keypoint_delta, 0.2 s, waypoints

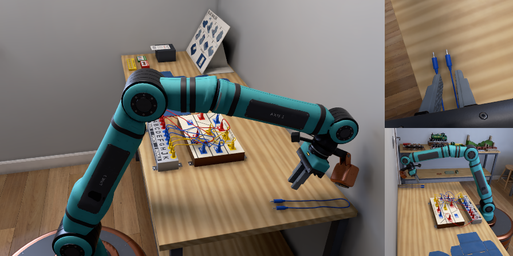R 320 724 901, -45 89 -3, -8 0 100, 22. Camera 1604, 0 51 86, 100 -1 0

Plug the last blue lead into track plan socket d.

R496509499500499501501499501
